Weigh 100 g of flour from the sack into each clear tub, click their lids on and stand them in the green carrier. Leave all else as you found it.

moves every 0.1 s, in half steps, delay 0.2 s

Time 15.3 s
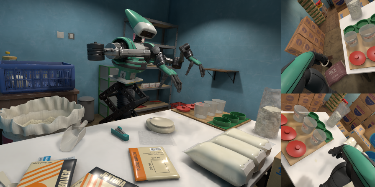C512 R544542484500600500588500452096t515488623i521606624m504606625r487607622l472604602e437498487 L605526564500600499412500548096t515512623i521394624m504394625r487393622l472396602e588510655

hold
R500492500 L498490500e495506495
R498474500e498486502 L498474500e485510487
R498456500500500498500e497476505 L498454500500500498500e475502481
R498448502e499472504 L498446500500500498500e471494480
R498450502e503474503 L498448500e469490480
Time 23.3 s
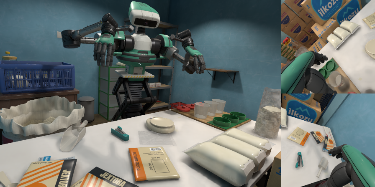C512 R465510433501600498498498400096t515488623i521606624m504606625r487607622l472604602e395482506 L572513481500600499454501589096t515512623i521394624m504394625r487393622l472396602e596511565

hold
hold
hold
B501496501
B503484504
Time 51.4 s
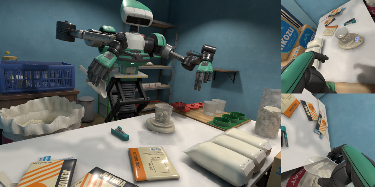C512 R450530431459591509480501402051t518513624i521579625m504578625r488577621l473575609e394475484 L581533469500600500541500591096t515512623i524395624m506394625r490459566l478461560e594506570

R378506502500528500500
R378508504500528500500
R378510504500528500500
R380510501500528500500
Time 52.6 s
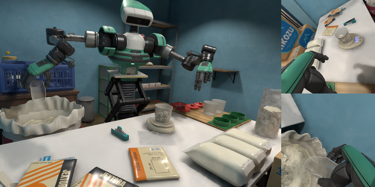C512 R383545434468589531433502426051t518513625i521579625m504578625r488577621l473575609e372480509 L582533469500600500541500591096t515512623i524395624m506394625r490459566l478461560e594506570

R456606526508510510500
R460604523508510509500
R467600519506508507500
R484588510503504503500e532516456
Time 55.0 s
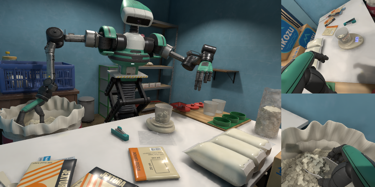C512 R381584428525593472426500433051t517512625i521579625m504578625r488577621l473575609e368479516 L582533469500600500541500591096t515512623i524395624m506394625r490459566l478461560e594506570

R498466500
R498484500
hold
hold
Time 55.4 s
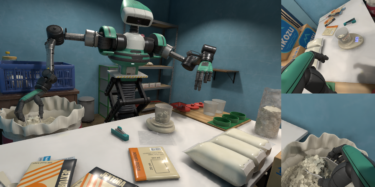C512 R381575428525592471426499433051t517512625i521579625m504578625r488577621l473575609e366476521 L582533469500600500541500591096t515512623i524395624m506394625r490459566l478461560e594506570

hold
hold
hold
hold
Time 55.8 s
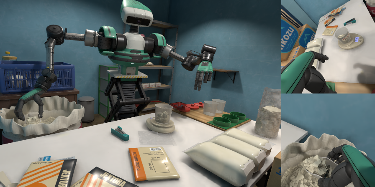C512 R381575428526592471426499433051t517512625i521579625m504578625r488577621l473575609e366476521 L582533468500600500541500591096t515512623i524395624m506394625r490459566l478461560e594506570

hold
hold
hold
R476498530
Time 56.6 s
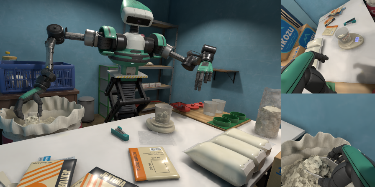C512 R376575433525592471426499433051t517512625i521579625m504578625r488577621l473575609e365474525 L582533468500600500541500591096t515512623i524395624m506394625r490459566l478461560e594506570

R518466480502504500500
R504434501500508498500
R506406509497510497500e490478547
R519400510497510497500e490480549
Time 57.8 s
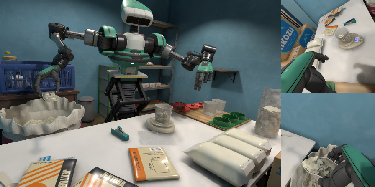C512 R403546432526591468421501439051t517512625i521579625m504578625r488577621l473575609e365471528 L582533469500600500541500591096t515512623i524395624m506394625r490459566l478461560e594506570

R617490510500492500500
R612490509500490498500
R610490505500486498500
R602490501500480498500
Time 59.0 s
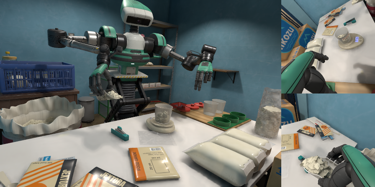C512 R466540433539590482456501410051t517512625i521579625m504578625r488577621l473575609e380483497 L582533468500600500541500591096t515512623i524395624m506394625r490459566l478461560e594506570

R580490483498458498500
R581492485500460500500
R581492485500460498500
R583492484500460498500
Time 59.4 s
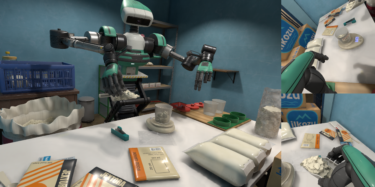C512 R483539430543590494484501401051t517512625i521579625m504578625r488577621l473575609e387484490 L582533468500600500541500591096t515512623i524395624m506394625r490459566l478461560e594506570

R581492485498460500500
R579500487497466507500
R572510491496472511500e568500463
R556516494497480513500
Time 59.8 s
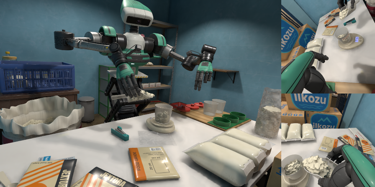C512 R502538428542590508516501401051t517512625i521579625m504578625r488577621l473575609e400486481 L582533468500600500541500591096t515512623i524395624m506394625r490459566l478461560e594506570

R538512496496488511500
R518508500497496507500
hold
hold
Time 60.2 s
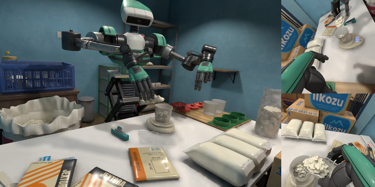C512 R512541427534593511528501404051t517512625i521579625m504578625r488577621l473575609e409486477 L582533468500600500541500591096t515512623i524395624m506394625r490459566l478461560e594506570

hold
hold
hold
R502496502497500505500
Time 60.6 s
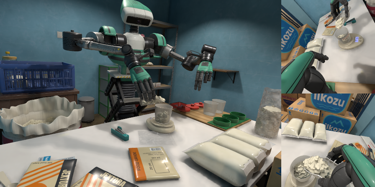C512 R512541427533594510528501404051t517512625i521579625m504578625r488577621l473575609e410486476 L582533468500600500541500591096t515512623i524395624m506394625r490459566l478461560e594506570

R505494503497500513500
R509490504492500522500
R511486504490500531500
R515482505488500537500
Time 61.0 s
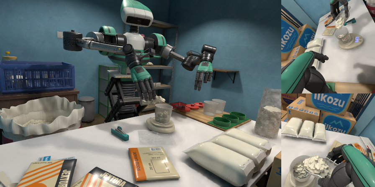C512 R513540427529595509528500404051t517512625i521579625m504578625r488577621l473575609e411486476 L582533468500600500541500591096t515512623i524395624m506394625r490459566l478461560e594506570

R516482507488500539500
R516484507488500539500
R511486506490500537500
R500488502492500528500
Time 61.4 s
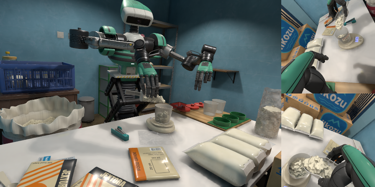C512 R514538427506600501528499404051t517512625i521579625m504578625r488577621l473575609e421483473 L582533468500600500541500591096t515512623i524395624m506394625r490459566l478461560e594506570

R494494499494500520500
R524510507e538494498
R553520517
R518504506
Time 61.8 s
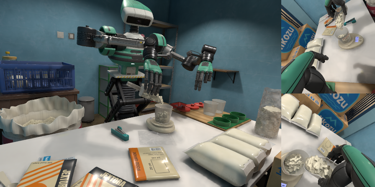C512 R514535427485599495528499404051t517512625i521579625m504578625r488577621l473575609e430480471 L582533468500600500541500591096t515512623i524395624m506394625r490459566l478461560e594506570

R461484488
R456478487
R490490500
R511498506
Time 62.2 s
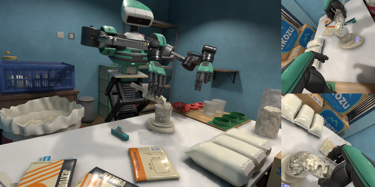C512 R515536427484598494528499404051t517512625i521579625m504578625r488577621l473575609e431479471 L582533468500600500541500591096t515512623i524395624m506394625r490459566l478461560e594506570

hold
hold
hold
hold
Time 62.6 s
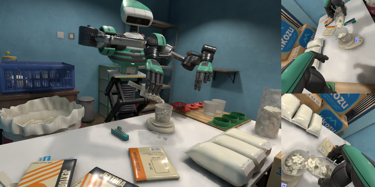C512 R516535428484599494528499404051t517512625i521579625m504578625r488577621l473575609e432479471 L582533469500600500541500591096t515512623i524395624m506394625r490459566l478461560e594506570

hold
R500498500
hold
R498498500
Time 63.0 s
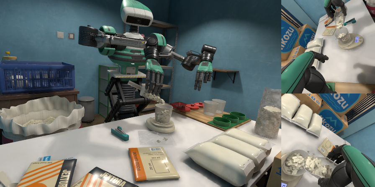C512 R516535428484599495528499404051t517512625i521579625m504578625r488577621l473575609e432479471 L582533468500600500541500591096t515512623i524395624m506394625r490459566l478461560e594506570

R498498500
hold
hold
hold
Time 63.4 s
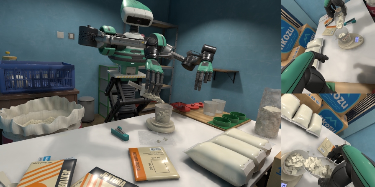C512 R515535428484599495528499404051t517512625i521579625m504578625r488577621l473575609e432479471 L582533468500600500541500591096t515512623i524395624m506394625r490459566l478461560e594506570

R500498502498500502500
R504498501497500507500
R507496503496500511500
R500496500495502515500
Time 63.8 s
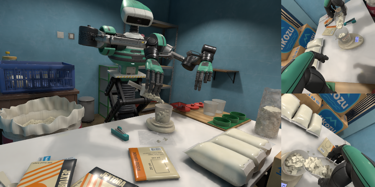C512 R515535428483598494528499404051t517512625i521579625m504578625r488577621l473575609e432479471 L582533468500600500541500591096t515512623i524395624m506394625r490459566l478461560e594506570

R498498500495502515500
R528512508e543498501
R555522517e558504502
R518506506
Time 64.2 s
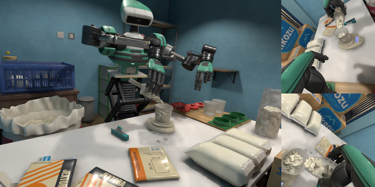C512 R516535428474596491528499404051t517512625i521579625m504578625r488577621l473575609e437478471 L582533468500600500541500591096t515512623i524395624m506394625r490459566l478461560e594506570

R461482490
R456476487500500500500
R487488499
R511496504
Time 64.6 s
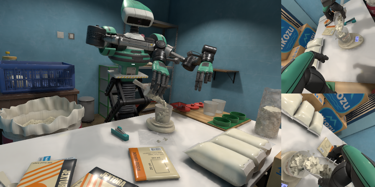C512 R517535428473596491528499404051t517512625i521579625m504578625r488577621l473575609e438478471 L582533468500600500541500591096t515512623i524395624m506394625r490459566l478461560e594506570

hold
R504500501
hold
hold
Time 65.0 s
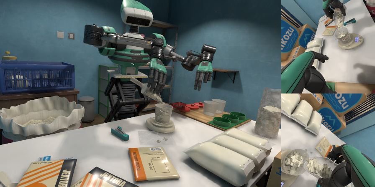C512 R517534428473596491528499404051t517512625i521579625m504578625r488577621l473575609e439478471 L582533469500600500541500591096t515512623i524395624m506394625r490459566l478461560e594506570

hold
hold
hold
R487500499500500498500
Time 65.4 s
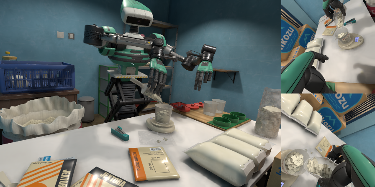C512 R517534428473596491528499404051t517512625i521579625m504578625r488577621l473575609e439478471 L582533468500600500541500591096t515512623i524395624m506394625r490459566l478461560e594506570

R481502498501498496500
R516514507
R550522516500500498500
R520508506e515498501
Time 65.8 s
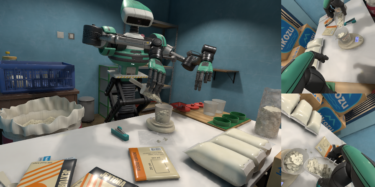C512 R515535428474596491528499404051t517512625i521579625m504578625r488577621l473575609e436478471 L582533468500600500541500591096t515512623i524395624m506394625r490459566l478461560e594506570

R467486489
R482490494
R529512512
R514506507
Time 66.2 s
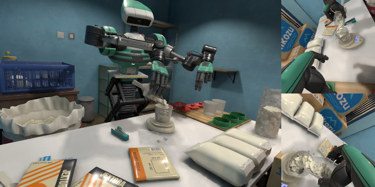C512 R517535428475596491528498404051t517512625i521579625m504578625r488577621l473575609e438478471 L582533468500600500541500591096t515512623i524395624m506394625r490459566l478461560e594506570

R469486490
R487492495
R531512512e535502503
R514506507e515496501
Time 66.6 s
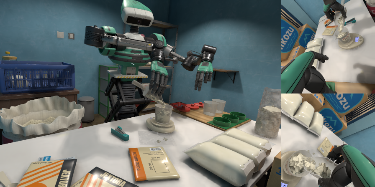C512 R518536429475596491528498404051t517512625i521579625m504578625r488577621l473575609e438479471 L582533468500600500541500591096t515512623i524395624m506394625r490459566l478461560e594506570

R469484490
R487494495
R531512512
R513506505
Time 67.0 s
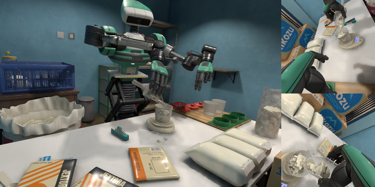C512 R518536429475596491528498404051t517512625i521579625m504578625r488577621l473575609e438478471 L582533469500600500541500591096t515512623i524395624m506394625r490459566l478461560e594506570

R463482488
R458476486
R490488500
R511500506
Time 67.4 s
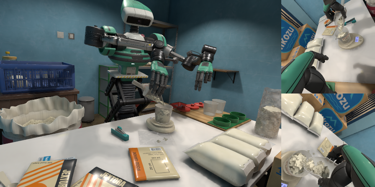C512 R516535428475596491528498404051t517512625i521579625m504578625r488577621l473575609e436478471 L582533468500600500541500591096t515512623i524395624m506394625r490459566l478461560e594506570

hold
hold
hold
hold
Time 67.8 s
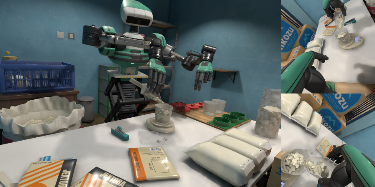C512 R517535428475596491529499404051t517512625i521579625m504578625r488577621l473575609e437479471 L582533468500600500541500591096t515512623i524395624m506394625r490459566l478461560e594506570

hold
R506496501497500513500e527488500
R513492503494500528500
R520490506491500535500
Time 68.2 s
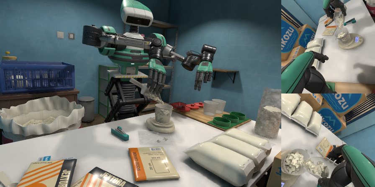C512 R517535428475596491528498404051t517512625i521579625m504578625r488577621l473575609e437479471 L582533468500600500541500591096t515512623i524395624m506394625r490459566l478461560e594506570

R520492508490500537500
R518492506489500535500
R515492505489500533500
R511494504491500524500
